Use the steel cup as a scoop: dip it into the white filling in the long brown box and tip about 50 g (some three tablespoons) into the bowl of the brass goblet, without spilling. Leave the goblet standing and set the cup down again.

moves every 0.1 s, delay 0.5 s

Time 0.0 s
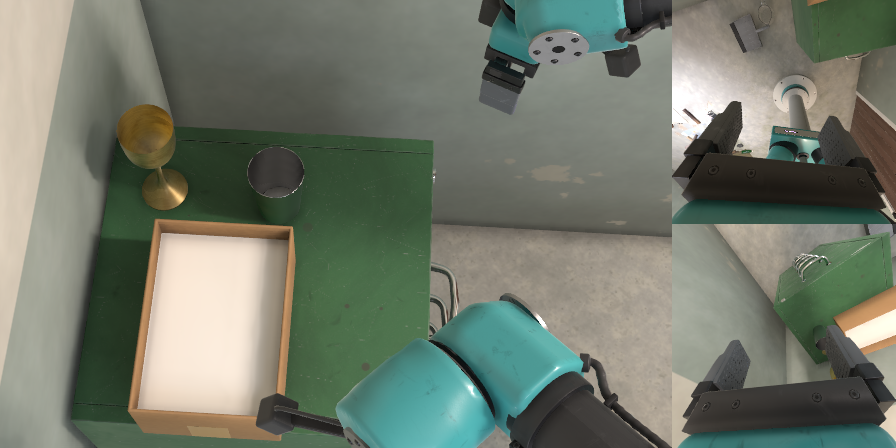C566 R546733399500600500455500410094 L510722289500600500545500589094

hold
R498503500498502500500
R495508499496505500500
R490517498491510500500
R485525497486515500500
R482530497483519500500
R480530496482521500500
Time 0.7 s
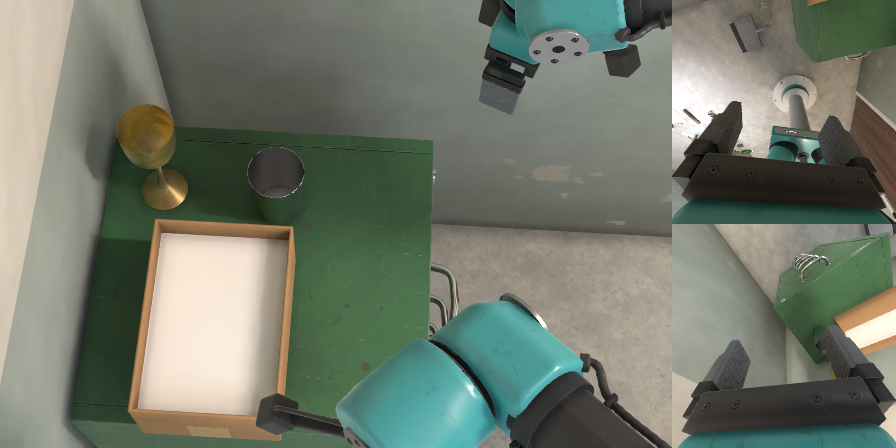C566 R546733399499600500455500411094 L510722289500600500545500589094

R478531496481522500500
R477530497481522500500
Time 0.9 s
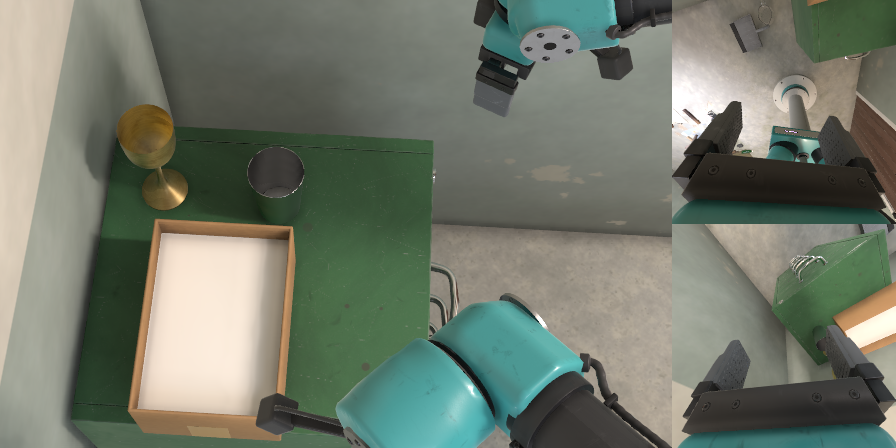C566 R545735398499600496451496413094 L510722289500600500545500589094

R477529498481522499500
R476528499481521499500
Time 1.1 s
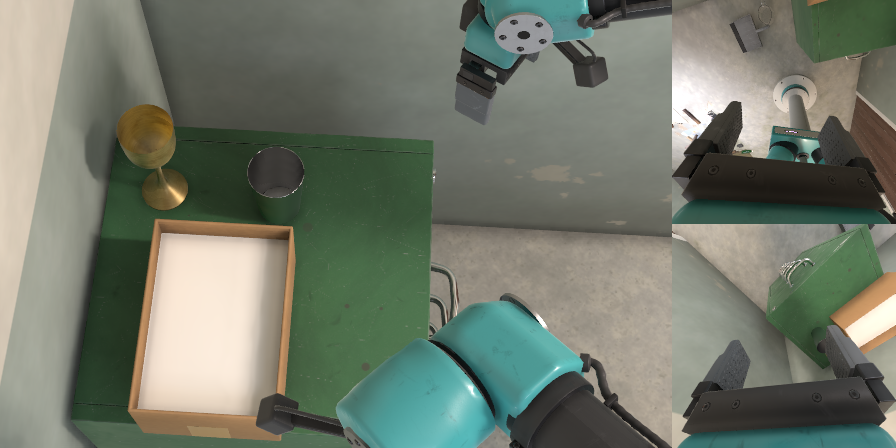C566 R541742398499599484440486421094 L510722289500600500545500589094

R475527500481521499500
R474527502480521498500
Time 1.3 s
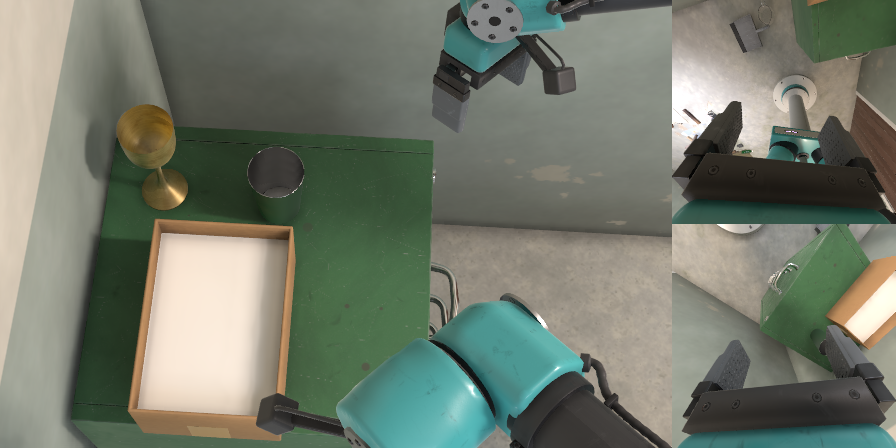C566 R536748397495596471428477435094 L510722289500600500545500589094

R474526504479521498500
R475525505480521499500
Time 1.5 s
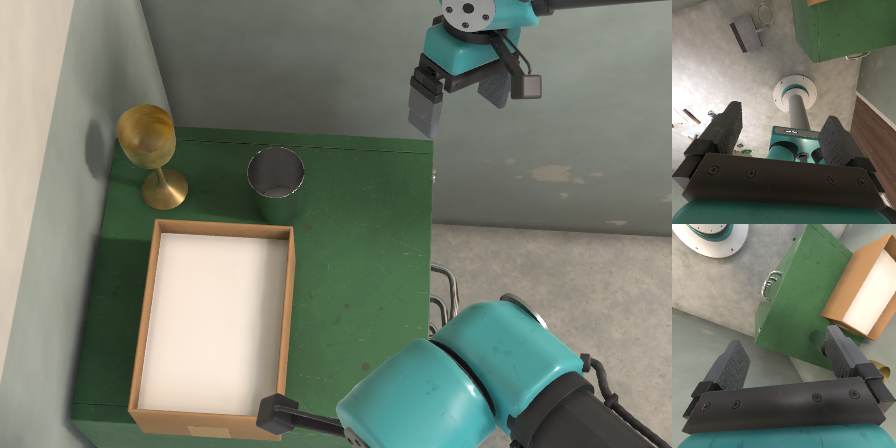C566 R531755396490591459418469451094 L510722289499600500545500589094

R475524507480520499500
R474524509480520498500
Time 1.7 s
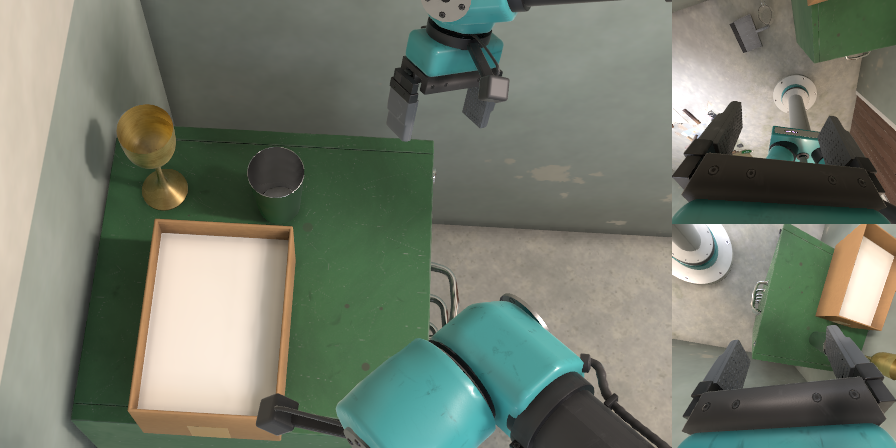C566 R526761396484584449412464470094 L510722289499600500545500589094

R474524512479520498500
R474524513478520499500
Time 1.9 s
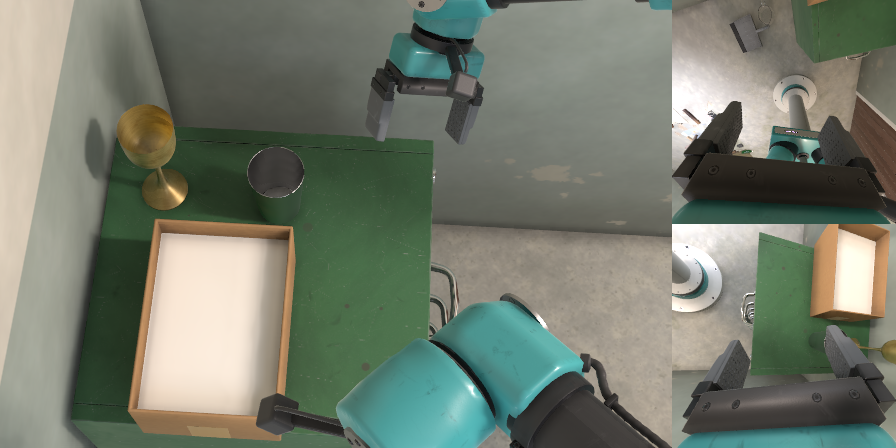C566 R520767396477576439407463490094 L510722289499600500545500589094

R476525515478519499500
R476527517478519499500
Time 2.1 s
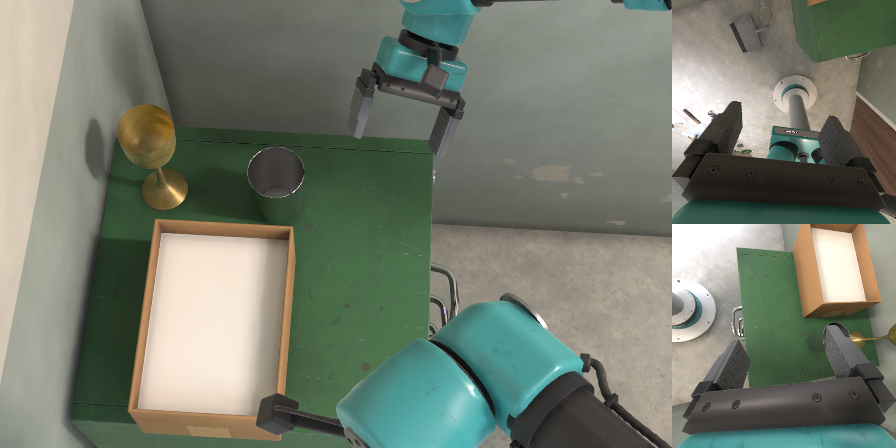C566 R515772397468567433407465510094 L510722289499600500545500589094

R477528517479518499500
R479530516481516499500
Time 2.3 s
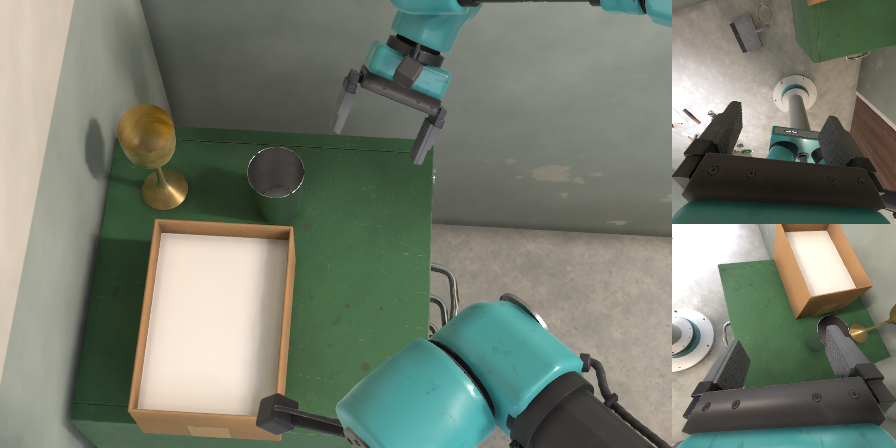C566 R509777399459557429409470529094 L510722289499600500545500589094

R483527511485512500500
R489519504492507500500
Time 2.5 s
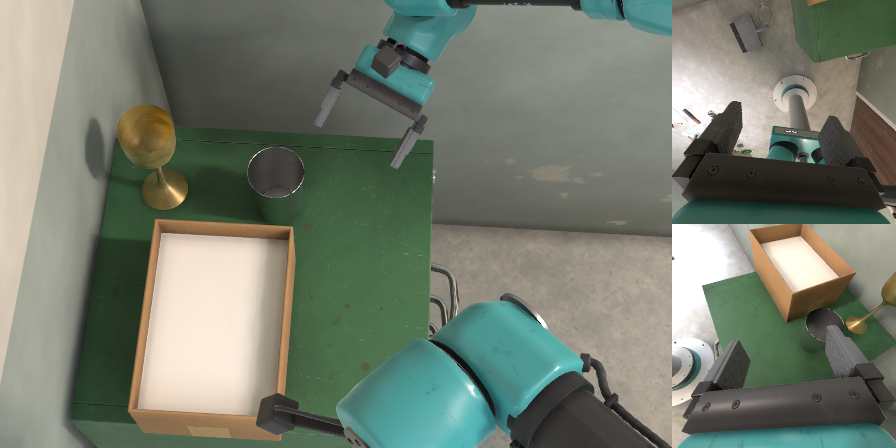C566 R504783402449546427414477546094 L510722289499600500545500589094

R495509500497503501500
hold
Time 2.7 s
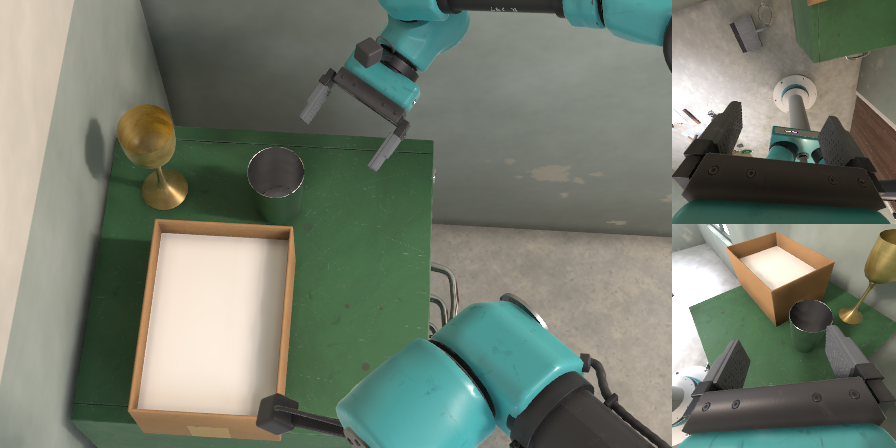C566 R498789405439535428421487560094 L510722289499600500545500589094

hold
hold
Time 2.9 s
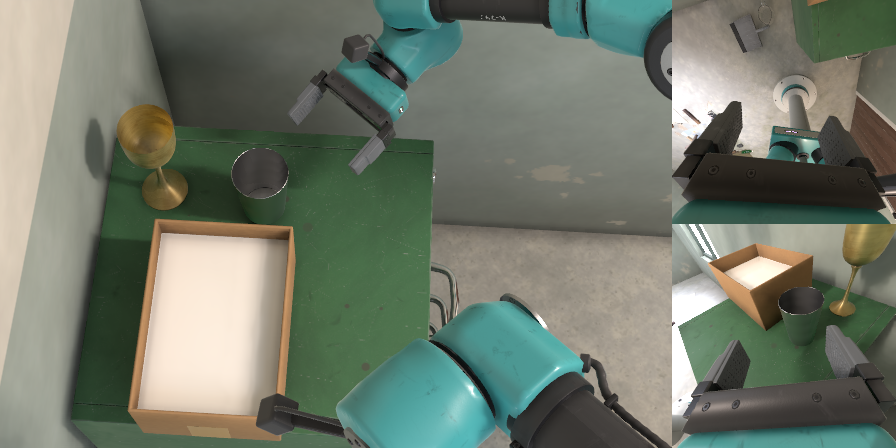C566 R494795409432526431428497570094 L510722289499600500545500589094

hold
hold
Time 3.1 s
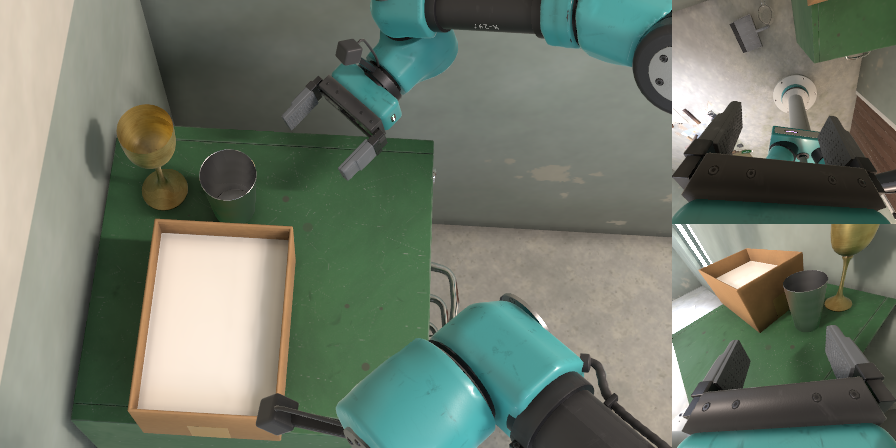C566 R492798409430523433431500572094 L510722289500600500545500589094

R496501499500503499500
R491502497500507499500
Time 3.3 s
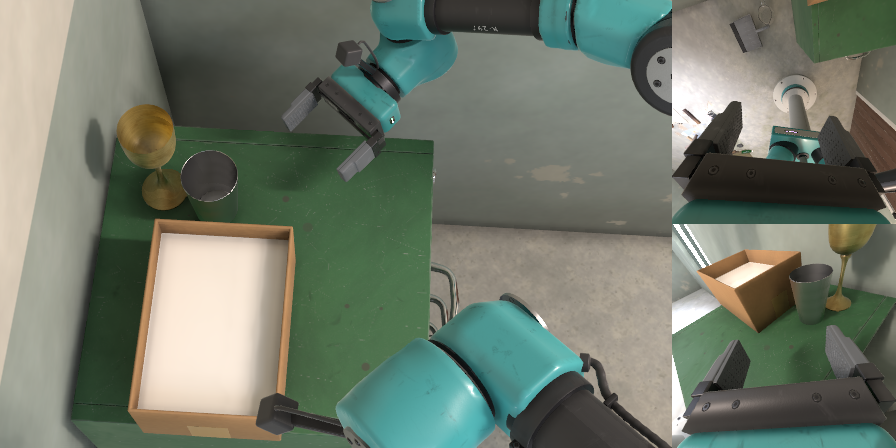C566 R492799409429522433431500573094 L510722289500600500545500589094

R483502494500512500500
R475503492500516500500
R470504490501517500500
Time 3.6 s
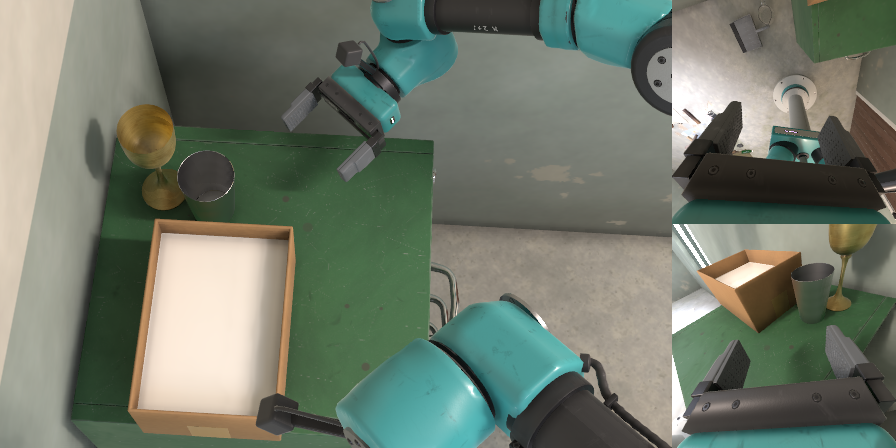C566 R492799409429522433431500573094 L510722289500600500545500589094

R471504490501516500500
R477502493500512500500
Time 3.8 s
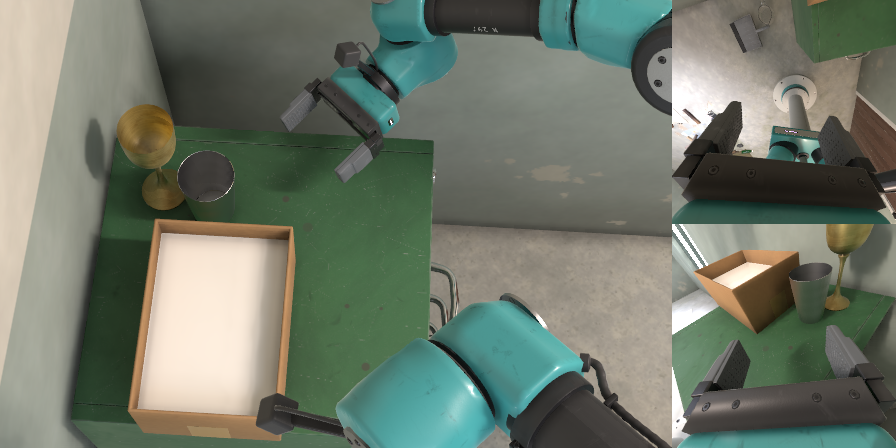C566 R491799408427523435434500575094 L510722289500600500545500589094

R485501495500507500500
R492501497500504500500
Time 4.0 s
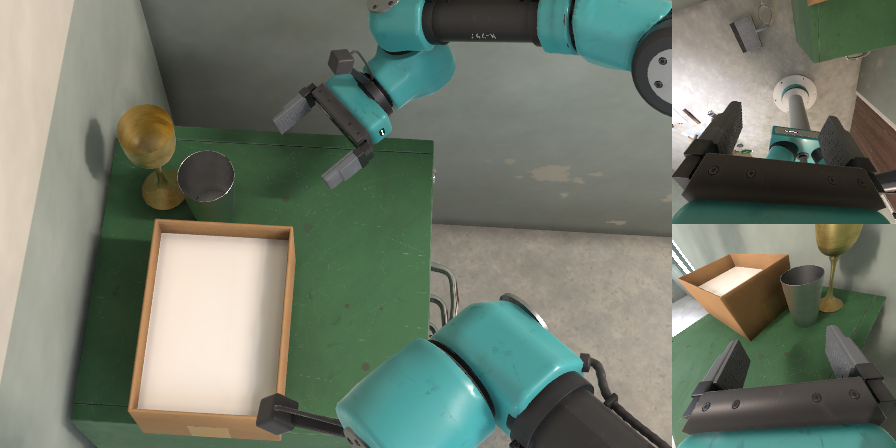C566 R487800407421522443442500581094 L510722289500600500545500589094

hold
hold
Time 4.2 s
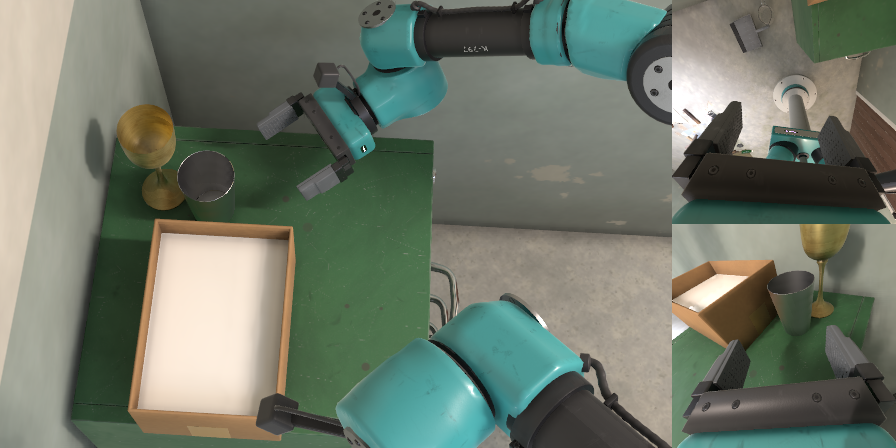C566 R480801405415523453452500588094 L510722289500600500545500589094

hold
hold
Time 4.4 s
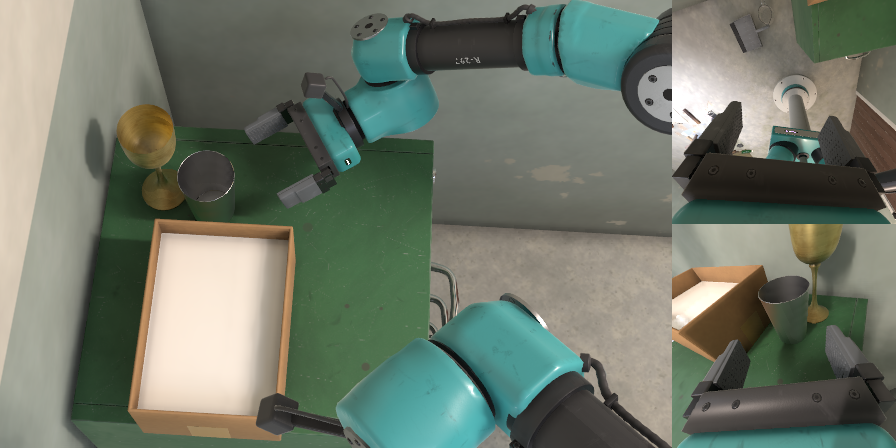C566 R476801403411523460459500591094 L510722289500600500545500589094

R496503499
R491508497
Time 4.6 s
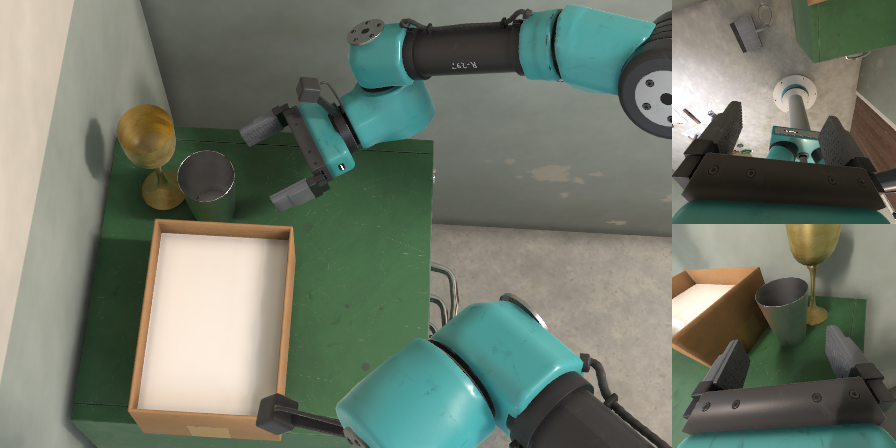C566 R474801403410523462461500592094 L510722289500600500545500589094

R482514493
R475517491
R472516490500499500500
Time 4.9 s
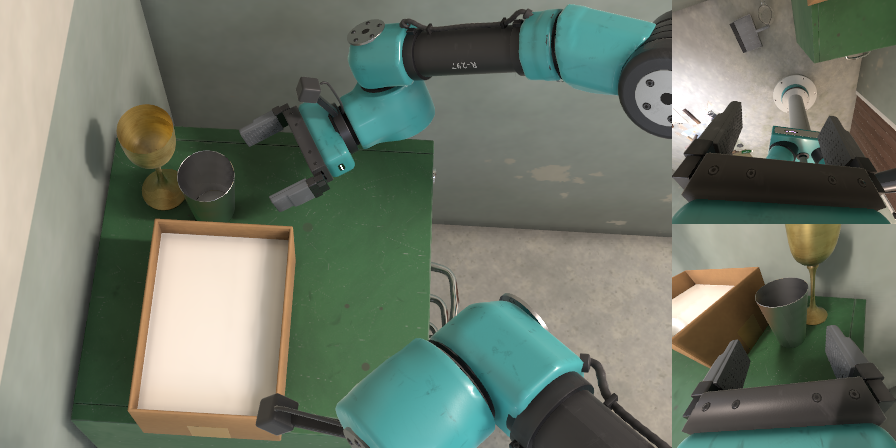C566 R474801403410523462461500592094 L510722289500600500545500589094

R475513491
R478510491
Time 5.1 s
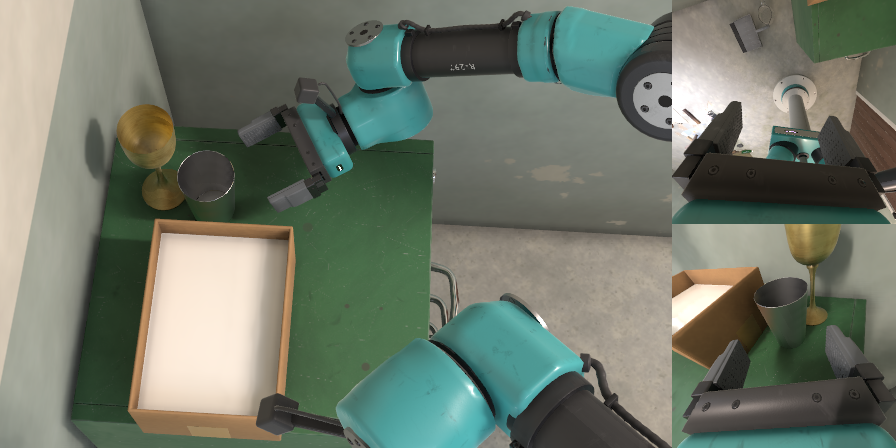C566 R473802402410523462461500592094 L510722289500600500545500589094

R483505493
R489503496
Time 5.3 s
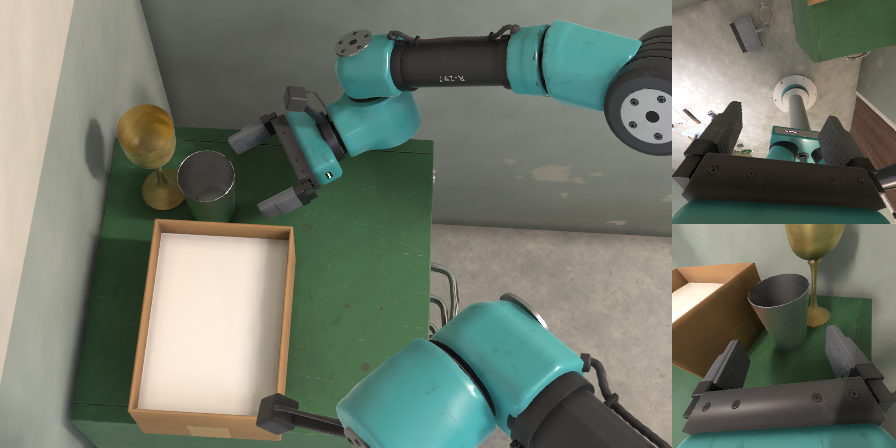C566 R469806401410523462461500592094 L510722289500600500545500589094

R494502498
R496502498500500501460
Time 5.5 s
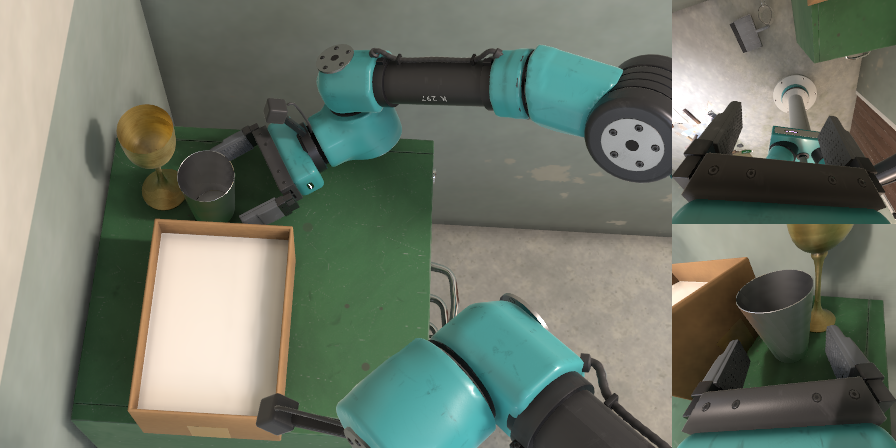C566 R463809399411523461460500592094 L510722289500600500545500589094

R498502499500500501460
R499502499499500501460
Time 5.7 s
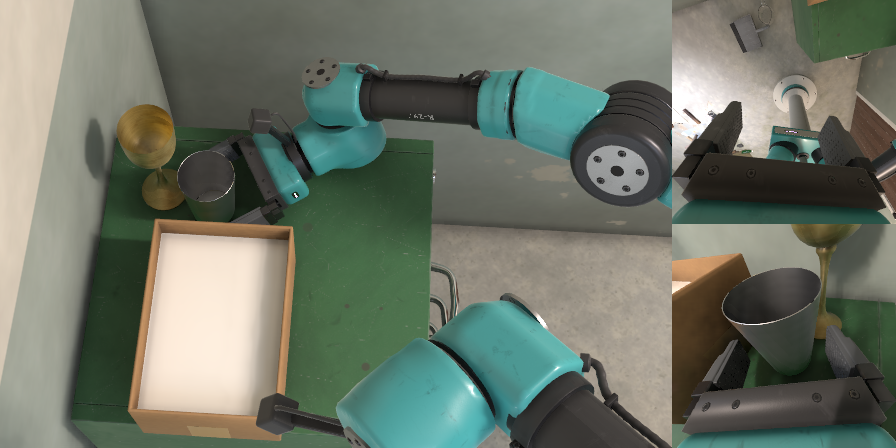C566 R459810396411523461460500591094 L510722289500600500545500589094

R499502499499500501460
R499502499499500501460
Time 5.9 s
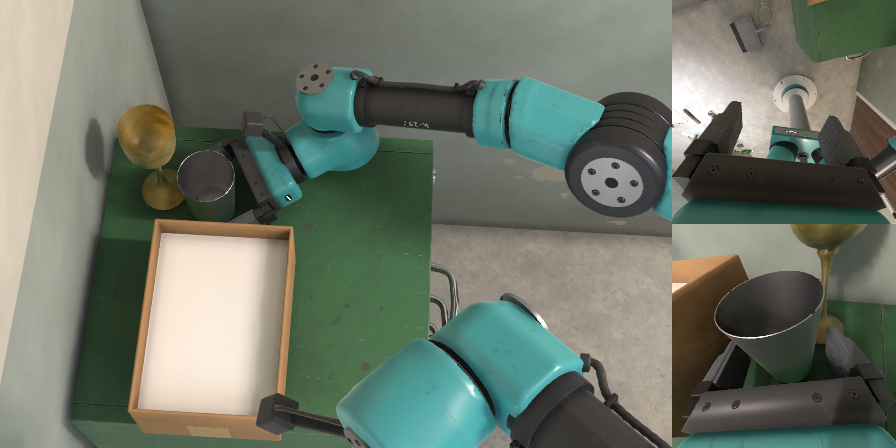C566 R457811396411523461460500592094 L510722289500600500545500589094

R499502499499500501460
R500502499499500501490
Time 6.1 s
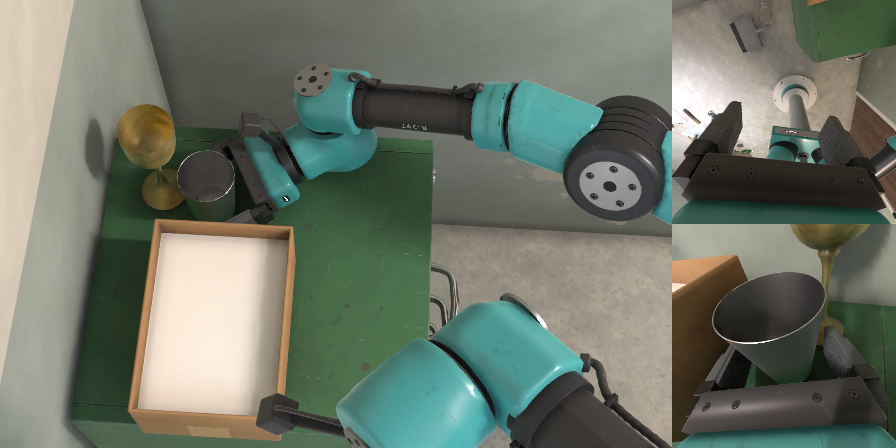C566 R456811396411523461460499592085 L510722289500600500545500589094

R500502499499500501490
R500502499499500501490
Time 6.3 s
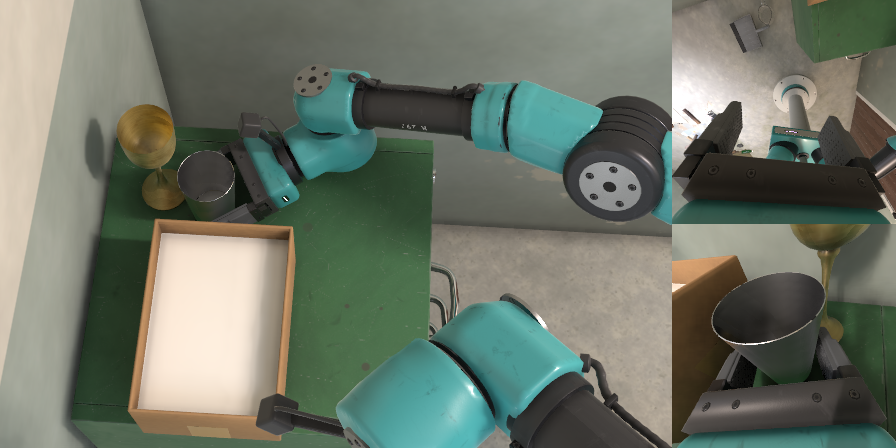C566 R456811396411523461460500592067 L510722289500600500545500589094

hold
hold
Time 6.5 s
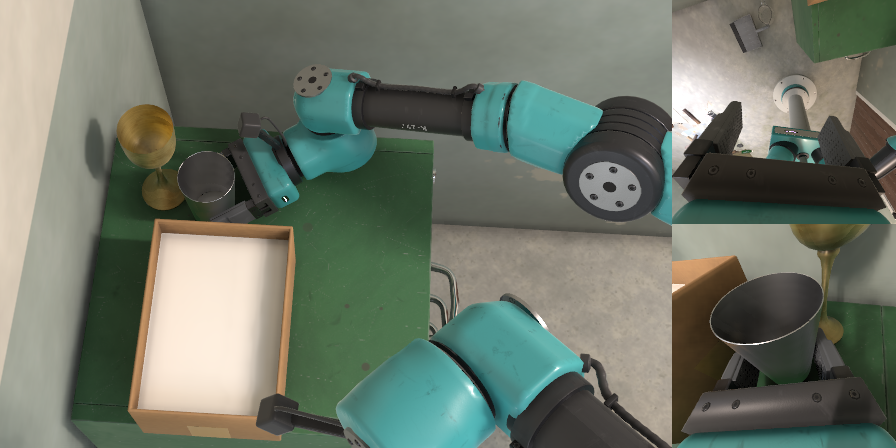C566 R456811396411523462460500592063 L510722289500600500545500589094

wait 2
R502498499499500500500
R505492498
R511477498502499499500
R516464498504498498500
R519452496507497495500
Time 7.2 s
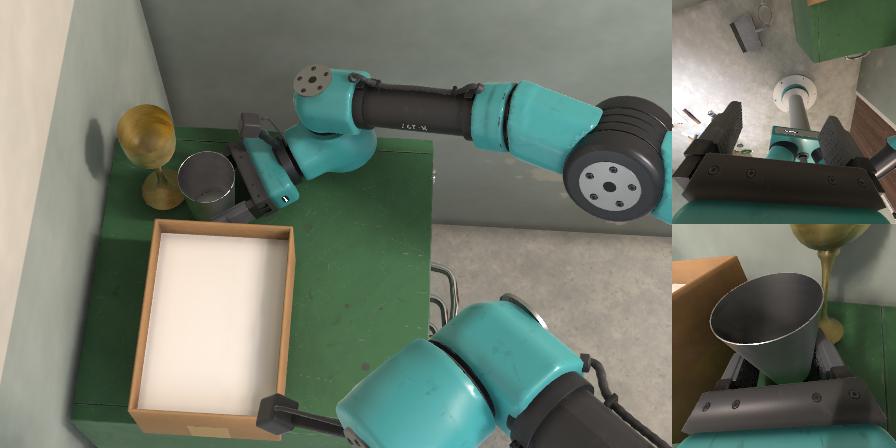C566 R456811396411523462460499592063 L510722289500600500545500589094

R519449494510496493500
R514453490515495490500
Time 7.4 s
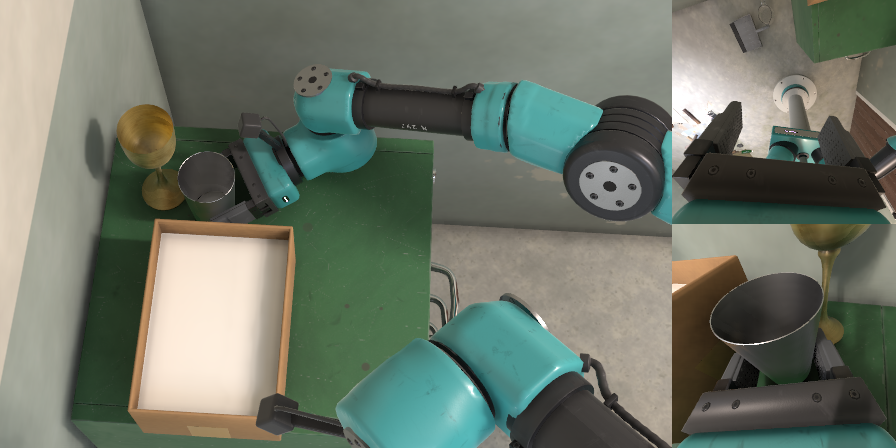C566 R457811395411523461460500592063 L510722289500600500545500589094

R509464487518494488500
R504471484519493487500
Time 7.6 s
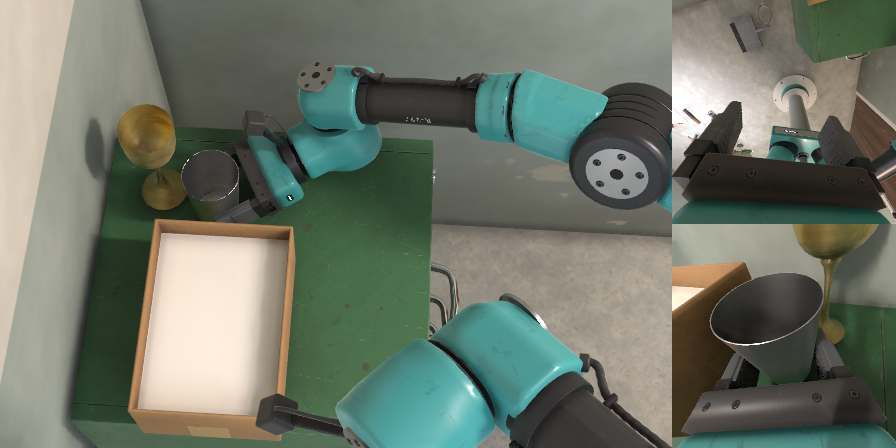C566 R459807395411524461460499592063 L510722289500600500545500589094

R502479484519493487500
R500485483519494488500
